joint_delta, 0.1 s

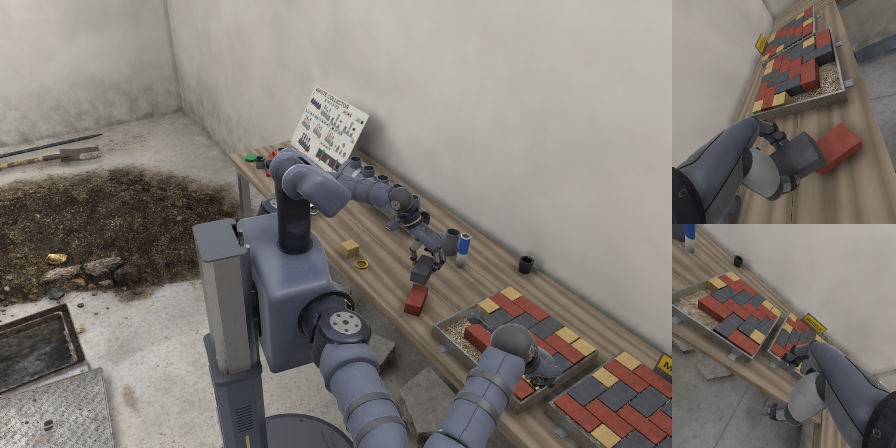R joints 81 98 -62 127 91 -69 20, 410 -379 1011, 0 0 -100, 98 20 0, 55, tips 15 12 125, 24 82 125, 6 81 126, -10 40 66, -22 39 60. L joints 72 57 -72 113 79 -59 6, 510 162 887, -1 0 -100, -65 76 0, 42, tips 15 -18 124, 23 -75 125, 6 -75 125, -10 -43 56, -22 -42 51. Torso joints 609. Base. Camera -215 -871 1875, 32 76 -56, 93 -37 2

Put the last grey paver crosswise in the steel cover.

R500502500500501501499501t500500500i500501500m500501500r500500500l500500500 L513404497443515483444485t503463488i498521495m499518493r500500500l500500500 B500500500
